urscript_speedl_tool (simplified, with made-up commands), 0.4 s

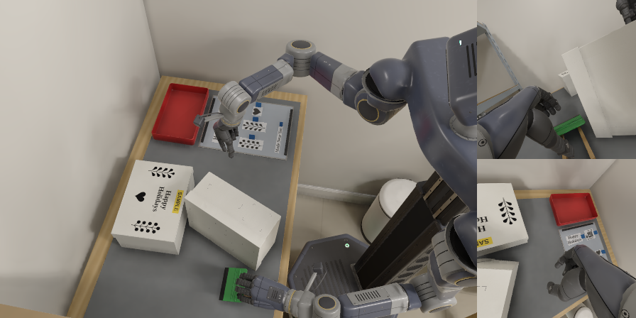R -26 1008 686, 20 88 -43, -43 47 77, 17, tips 15 28 124, 15 77 126, 6 44 74, -10 40 66, -22 39 59. L 37 1124 319, -48 80 36, 82 56 -15, 65, tips 15 11 123, 21 -69 126, 4 -68 125, -12 -68 122, -28 -70 109. Base. Camera 1209, 1 84 55, 100 -1 0

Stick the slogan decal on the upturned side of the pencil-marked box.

right: speedl(in_tool([-0.200, 0.124, 0.041, -0.22, 0.19, 0.52]), a=5)
right: rq_move(235)
right: set_thumb([0.001, 0.004, 0.000])
right: set_index([0.000, -0.010, 0.000])
right: set_middle([0.000, 0.002, -0.001])
right: set_ring([0.000, 0.000, 0.000])
right: set_little([0.000, 0.000, 0.000])
left: speedl(in_tool([-0.004, 0.002, 0.002, 0.00, 0.00, 0.00]), a=5)
left: rq_move(139)
left: set_thumb([0.000, -0.045, 0.001])
left: set_index([0.000, 0.001, 0.000])
left: set_middle([0.000, 0.000, 0.000])
left: set_ring([0.000, 0.006, 0.000])
left: set_little([0.000, 0.010, 0.000])
set_base([0.000, 0.000, 0.000])
